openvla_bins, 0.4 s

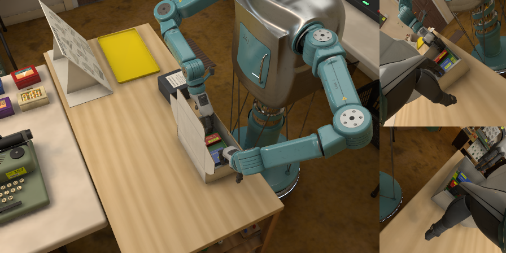R 54 -29 1484, -8 51 86, 42 80 -43, 96, tips 15 -13 123, 22 104 125, 4 104 126. L 142 146 1259, 0 65 76, 43 69 -59, 70, tips 15 -4 125, 21 -89 126, 4 -89 125. Base. Camera 1899, -1 -65 -76

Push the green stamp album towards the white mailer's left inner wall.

127 137 120 128 128 128 255 128 128 128 128 128 128 127 129 128 128 128 128 128 128 128 187 128 128 128 128 128 127 128 128 128 128 128 128
